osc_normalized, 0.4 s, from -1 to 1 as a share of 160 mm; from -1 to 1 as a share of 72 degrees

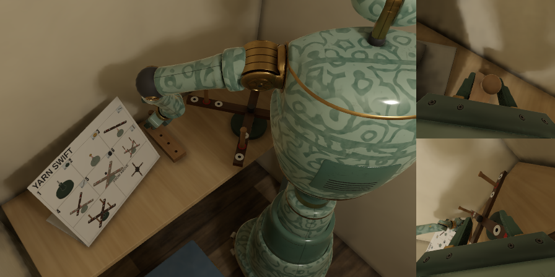R 319 45 166, 57 79 -23, 49 -55 -68, 62. L 276 608 63, 29 50 -81, 87 -49 1, 46. Base. Camera -690 325 1261, 60 4 -80, 7 -100 0

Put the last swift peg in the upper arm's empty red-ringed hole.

[0.000, 0.000, 0.000, 0.000, 0.000, 0.000, -0.12, 0.003, 0.005, -0.013, 0.000, 0.000, 0.000, 0.17, 0.000, 0.000, 0.000]
